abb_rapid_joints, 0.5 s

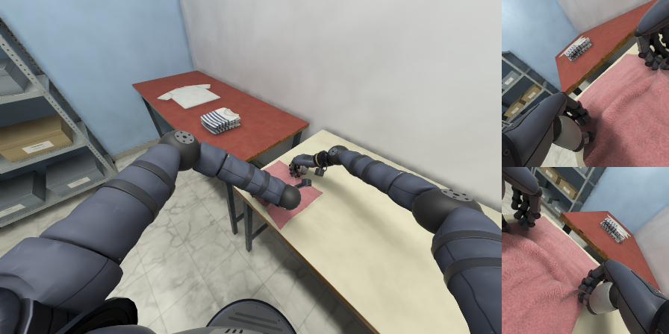R joints 74 24 -94 50 123 -40 -55, 684 -99 15, 5 12 -99, 49 86 13, 0, tips 16 41 123, 21 55 125, 4 55 125, -12 51 122, -28 53 110. L joints 86 4 -119 91 50 -94 138, 536 31 21, 14 9 -99, -75 -64 -17, 17, tips 15 -29 125, 21 -61 126, 4 -61 125, -13 -61 122, -28 -64 109. Torso joints 680. Base. Head 10 45. Camera 130 14 594, 70 12 -71, 17 -99 0
T_ROB_R: MoveAbsJ [73.6,23.7,-94.1,50.2,122.8,-39.6,-55.3], vmax, fine, tool0;
T_ROB_R: g_MoveTo 0.0;
T_ROB_R: Set_thumb [15.7,40.8,122.9];
T_ROB_R: Set_index [21.0,55.5,125.2];
T_ROB_R: Set_middle [3.7,55.2,125.0];
T_ROB_R: Set_ring [-12.4,51.0,122.1];
T_ROB_R: Set_little [-27.7,52.7,109.5];
T_ROB_L: MoveAbsJ [85.6,3.6,-118.5,90.6,50.0,-94.0,138.2], vmax, fine, tool0;
T_ROB_L: g_MoveTo 16.8;
T_ROB_L: Set_thumb [14.8,-29.5,124.9];
T_ROB_L: Set_index [20.8,-61.1,125.5];
T_ROB_L: Set_middle [3.7,-61.4,125.4];
T_ROB_L: Set_ring [-12.8,-61.4,121.9];
T_ROB_L: Set_little [-27.6,-63.8,109.5];
Set_torso [680.0];
Set_base [0.0,0.0,0.0];
Set_head [9.9,45.0];

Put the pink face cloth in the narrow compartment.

T_ROB_R: MoveAbsJ [73.4,23.5,-94.1,49.8,122.9,-39.6,-55.6], vmax, fine, tool0;
T_ROB_R: Set_thumb [16.7,56.8,116.9];
T_ROB_R: Set_index [20.1,45.0,121.3];
T_ROB_R: Set_middle [4.2,50.6,122.6];
T_ROB_R: Set_ring [-12.5,50.1,121.1];
T_ROB_R: Set_little [-27.8,52.6,109.5];
T_ROB_L: MoveAbsJ [86.2,5.1,-116.4,91.1,52.2,-92.7,136.1], vmax, fine, tool0;
T_ROB_L: g_MoveTo 32.6;
T_ROB_L: Set_thumb [14.8,-23.3,124.4];
T_ROB_L: Set_index [20.9,-70.4,125.4];
T_ROB_L: Set_middle [3.7,-70.4,125.3];
T_ROB_L: Set_ring [-12.8,-70.9,121.9];
T_ROB_L: Set_little [-27.6,-72.9,109.5];
